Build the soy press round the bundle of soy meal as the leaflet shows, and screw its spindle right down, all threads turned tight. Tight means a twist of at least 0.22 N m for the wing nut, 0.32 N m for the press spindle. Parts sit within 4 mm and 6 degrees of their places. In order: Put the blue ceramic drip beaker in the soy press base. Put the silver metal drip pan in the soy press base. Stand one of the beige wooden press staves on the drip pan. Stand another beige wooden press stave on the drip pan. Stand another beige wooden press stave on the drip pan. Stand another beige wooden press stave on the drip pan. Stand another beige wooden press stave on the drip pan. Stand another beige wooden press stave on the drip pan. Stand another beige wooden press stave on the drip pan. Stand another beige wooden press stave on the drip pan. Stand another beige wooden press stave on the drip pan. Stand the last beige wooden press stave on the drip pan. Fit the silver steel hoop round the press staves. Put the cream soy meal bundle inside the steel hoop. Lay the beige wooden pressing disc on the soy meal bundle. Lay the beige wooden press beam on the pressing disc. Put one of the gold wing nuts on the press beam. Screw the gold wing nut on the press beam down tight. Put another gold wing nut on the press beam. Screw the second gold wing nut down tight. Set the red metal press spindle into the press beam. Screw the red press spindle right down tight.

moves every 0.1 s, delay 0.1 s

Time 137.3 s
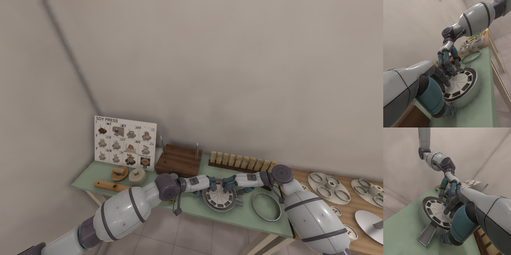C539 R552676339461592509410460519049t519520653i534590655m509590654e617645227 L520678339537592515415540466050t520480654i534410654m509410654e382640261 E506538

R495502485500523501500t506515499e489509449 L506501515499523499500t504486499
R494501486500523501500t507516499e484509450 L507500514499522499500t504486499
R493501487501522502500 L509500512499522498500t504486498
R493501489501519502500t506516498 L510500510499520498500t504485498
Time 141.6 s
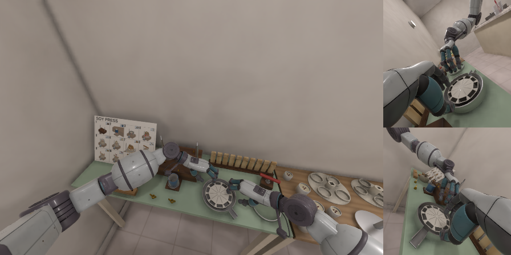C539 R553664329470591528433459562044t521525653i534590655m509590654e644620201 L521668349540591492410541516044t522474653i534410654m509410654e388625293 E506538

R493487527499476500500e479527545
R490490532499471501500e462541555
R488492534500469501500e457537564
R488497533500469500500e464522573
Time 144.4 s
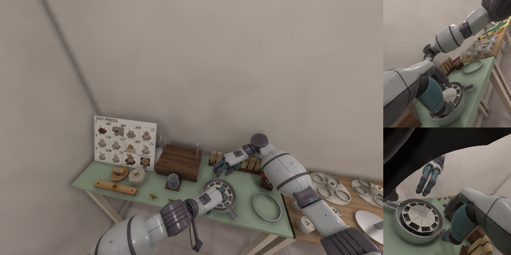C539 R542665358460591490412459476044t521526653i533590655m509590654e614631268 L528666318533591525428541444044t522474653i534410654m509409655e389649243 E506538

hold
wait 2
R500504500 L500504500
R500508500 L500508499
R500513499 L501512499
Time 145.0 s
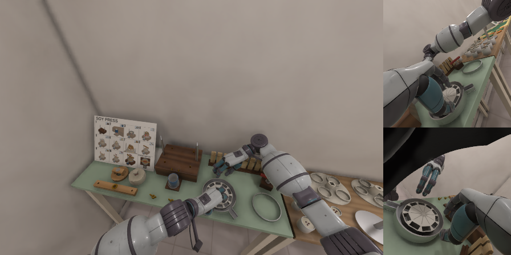C539 R542666358460591490412459476044t521526653i533590655m509590654e614631268 L529667318532591525428541444044t522474653i534410654m509409655e389649243 E506538

R500514500 L501514500500500501500
R500516500 L500516500
R500515500 L500515500
R500513499 L500513500
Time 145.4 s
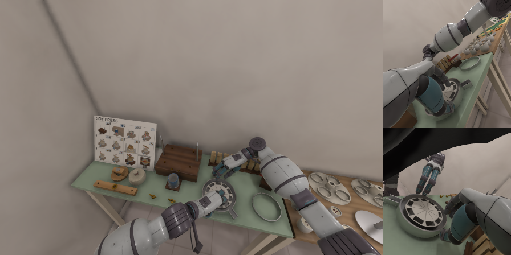C539 R542672358460591490412459476044t521526653i533590655m509590654e612632268 L529672318532591525428540444044t522474653i534410654m509409655e390650241 E506538

R499509499 L500509500
R498505497 L501505502
R497502495 L503502505
R497500494 L504500506
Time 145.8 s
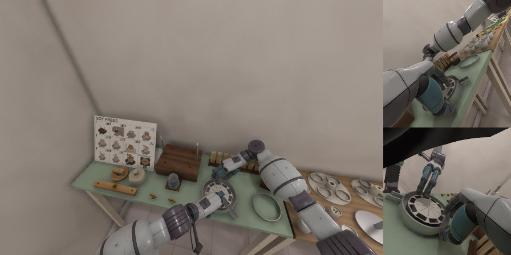C539 R541676357460591490412459476044t521526653i533590655m509590654e611633267 L529677318532591525428540444044t522474653i534410654m509409655e390650240 E506538

R497500494 L503500506
R497500494 L503500506
R497500494t503503501 L503500506
Lt498496499
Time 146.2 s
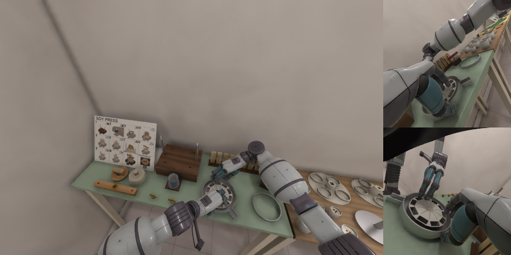C539 R540675355461591490412459476048t517521653i533590655m509590654e612634266 L530677320532592525428540444049t523479654i534410654m509409655e392651243 E506538

Rt507507500 L501501504t497494499
Rt508508500 Lt496492499
Rt509509500 L501501503t496491499
R498501498t510510500 L501500503t496490499
R498495498t511511499 L501494503t495488499
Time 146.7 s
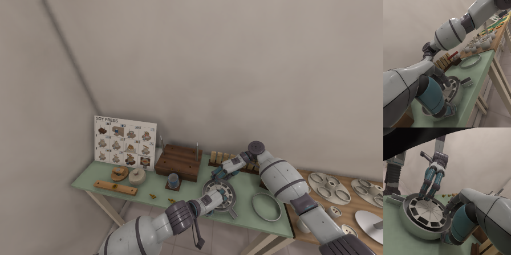C539 R540675355461591490412460475049t516521653i533590655m509590654e612634265 L531676321531592524428540443050t523480654i534410654m509409655e392651243 E506538

R498489498t512511499 L501488503
R498484498t511513499 L501482503t495485498
R498483498t511514498 L501482502t496483498
R498489497t511515498 L501488502t496481497
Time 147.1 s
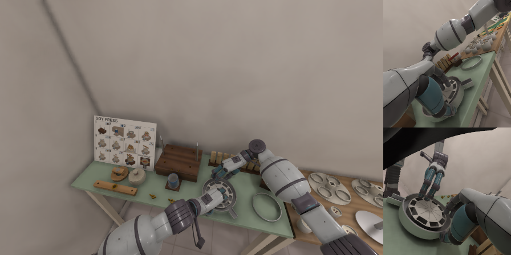C539 R540671355461591490412460475049t519521654i533590655m509590654e613633265 L530673320531592524428540443052t522482654i534410654m509409655e392651244 E506538

Rt511515498 Lt496480497
Rt510515498 Lt496479496
Rt511516498 Lt496479496
Rt511517498 Lt496478496
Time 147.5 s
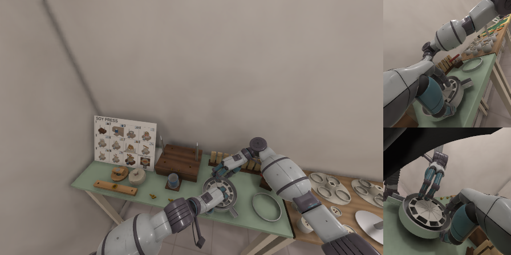C539 R540669355461592490412460475048t520522654i533590655m509590654e614633265 L530670320531592524428539443050t522480654i534410654m509409655e392651245 E506538

Rt511517497 Lt496478496
Rt511518497 Lt496477496
Rt512519497
Re503498499 Lt496476495
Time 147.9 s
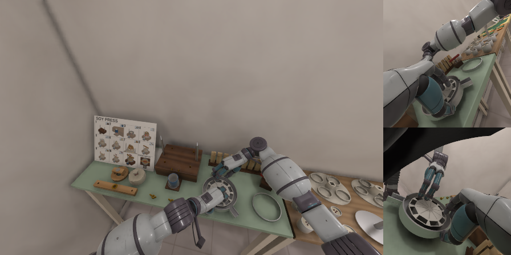C539 R540669355461592491412460475047t520523653i533590655m509590654e614633266 L530670320531592524428539443048t522478654i534410654m509409655e392651244 E506538

Rt512519497e511490501 Lt496476495
Rt512520497e518483503
Re521480504 Lt496476495
Rt513521496e521479505 Lt496475495
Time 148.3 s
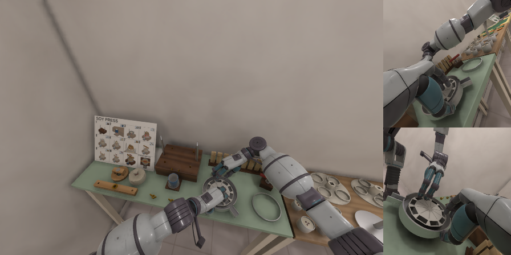C539 R540669356461592490412460474047t520523653i533590655m509590654e618629267 L530671320531592524428539443047t522477653i534410654m509409655e392651245 E506538

Re520479506
Rt513521496e518478506 Lt495475494
Re515481505 Lt495475494
Rt514521496
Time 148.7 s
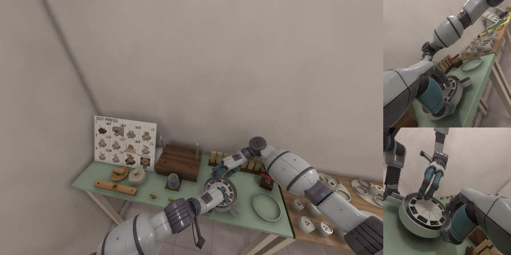C539 R540669356461592491412460474046t520524653i533590655m509590654e626619271 L530671320531592524428539443046t522476653i534410654m509409655e392651244 E506538

Lt495475494
Rt514522496
R496500495
hold
R496499495t515522495 L502496506t494475494
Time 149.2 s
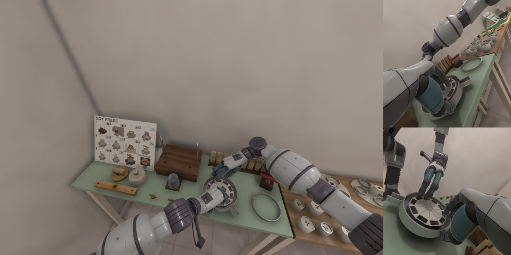C539 R541669356461592491412460474046t520524653i533590655m509590654e628616272 L530671320531592524428539443045t522475653i534410654m509409655e392651244 E506538

R496492495 L501488506
R496483495t515522495 L501479506t494474494
R496478495 L502475506
R495477495e508492500 L502474505
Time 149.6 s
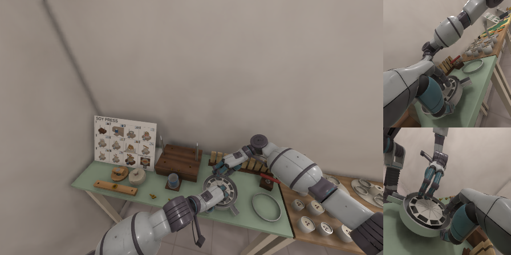C539 R541664356461592491412460474044t520526653i533590655m509590654e629615272 L530666320531592524428539443045t521475653i534410654m509409655e392650246 E506538

R495472495e509490500 L501468506
R495465496t515521496e509489501 L500460507502501499500
R495458498498502501500e508487501 L499454508502502499500
R493457498t516521496 L498455508
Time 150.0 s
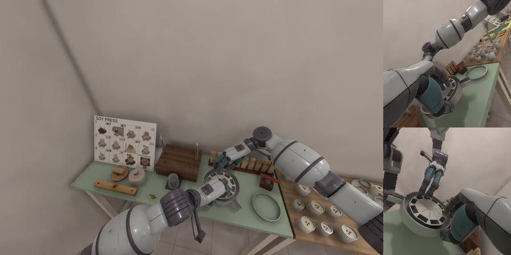C539 R540650357461592491412460475044t521526653i533590655m509590654e632610273 L529652320531592524428539443044t521474653i534410654m509409655e393649251 E506538

R493455499498502501500 L497453509501503499500t496475494
R493457499498503501500 L495454510501503499500e498486537
R492457501499504501500 L493453512502503499500e496483538
R491457503499504501500 L492454513502504500500t496476494
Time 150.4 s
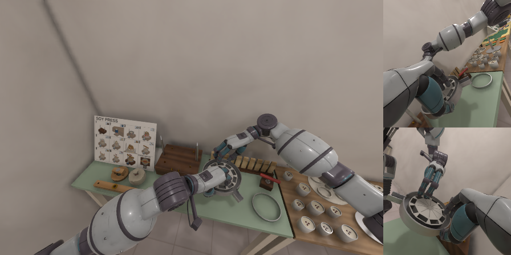C539 R539632358461592492411460477043t522527653i533590655m509590654e634604275 L527634322532592523426539445044t521473653i534410654m509409655e392645263 E506538

R489457505498505501500e502485509 L490455515501505500500
R487459507498506501500t514519496e501485510 L487457518501506499500
R485462509499507501500 L483461521501507499500
R483466511499508501500 L480464524501508499500t496478494
